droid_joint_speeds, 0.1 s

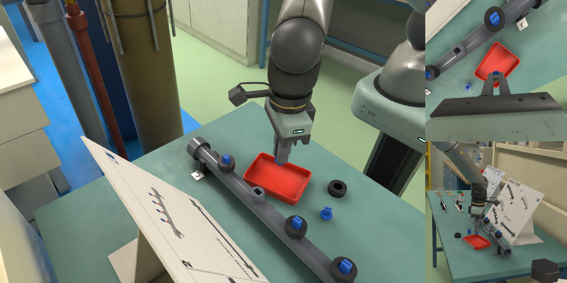R joints 48 33 55 120 -38 47 -121, 470 -25 81, 0 0 -100, -47 -88 0, 11. Torso joints 475. Camera 814 249 515, -41 -61 -68, -80 59 -4

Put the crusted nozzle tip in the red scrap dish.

[-0.17, 0.16, -0.21, 0.04, -0.20, -0.18, 0.15, 1.00, -0.001]
